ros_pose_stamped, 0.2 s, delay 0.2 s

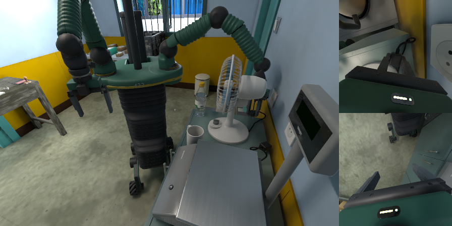R 444 -179 230, 0 0 -100, 0 100 0, 110. L 395 610 61, 15 -1 -99, 84 53 12, 35. Base. Camera 1029 60 583, -81 10 -57, 16 99 -5
right_pose: {position: {x: 0.4443, y: -0.1792, z: 0.2300}, orientation: {x: 0.000, y: -1.000, z: 0.000, w: 0.001}}
right_gripper: {position: 0.1100}
left_pose: {position: {x: 0.3950, y: 0.6104, z: 0.0605}, orientation: {x: 0.486, y: 0.871, z: 0.031, w: 0.069}}
left_gripper: {position: 0.0350}
base: {forward: 0.0000, left: 0.0000, turn_left: 0.000}

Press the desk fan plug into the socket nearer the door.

right_pose: {position: {x: 0.4442, y: -0.1789, z: 0.2300}, orientation: {x: 0.000, y: -1.000, z: 0.000, w: 0.000}}
left_pose: {position: {x: 0.3999, y: 0.6185, z: 0.0671}, orientation: {x: 0.226, y: 0.960, z: 0.098, w: 0.130}}
left_gripper: {position: 0.0000}
base: {forward: 0.0000, left: 0.0001, turn_left: 0.000}
